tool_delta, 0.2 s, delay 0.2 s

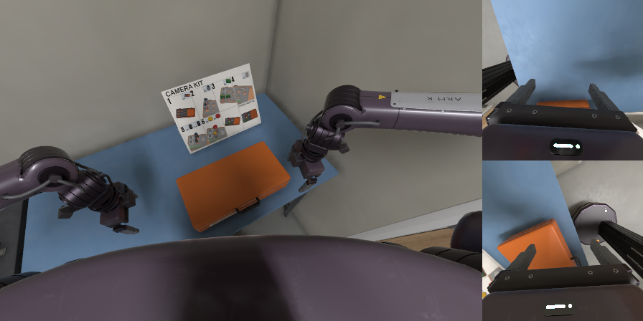R 189 532 274, -6 100 -1, 18 0 -98, 110. L -349 571 149, 0 100 0, -33 0 94, 108. Base. Head -3 58. Camera 724, 0 85 52, 100 0 0

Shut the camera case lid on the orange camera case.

done
